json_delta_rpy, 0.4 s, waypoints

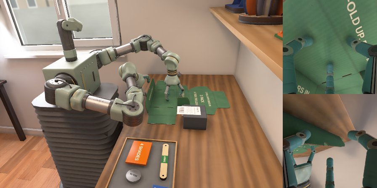R 368 160 92, 19 65 -73, -43 72 54, 86, tips 0 -53 147, 43 25 147, -43 25 147. L 543 198 17, -1 0 -100, 100 0 -1, 80, tips 0 48 147, 42 -24 146, -42 -23 147. Base. Camera 596 -934 622, -19 87 -46, 98 18 -7

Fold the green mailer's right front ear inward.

{"right": {"position": {"x": -3.1, "y": -37.6, "z": -9.4}, "rotation": {"roll": 0.6, "pitch": 9.5, "yaw": -5.2}, "grip": 0.60, "thumb": {"thumb_x": 0.0, "thumb_y": 2.9, "thumb_z": 0.0}, "index": {"index_x": 0.3, "index_y": 0.1, "index_z": 0.0}, "middle": {"middle_x": -0.3, "middle_y": 0.1, "middle_z": 0.0}}, "left": {"position": {"x": -3.1, "y": 1.1, "z": -18.0}, "rotation": {"roll": 0.3, "pitch": -0.4, "yaw": -0.3}, "grip": 0.57, "thumb": {"thumb_x": 0.0, "thumb_y": -0.3, "thumb_z": 0.0}, "index": {"index_x": -6.6, "index_y": -0.5, "index_z": 1.2}, "middle": {"middle_x": -1.0, "middle_y": -8.5, "middle_z": 1.4}}, "base": {"forward": 0.0, "left": 0.1, "turn_left": 0.0}}
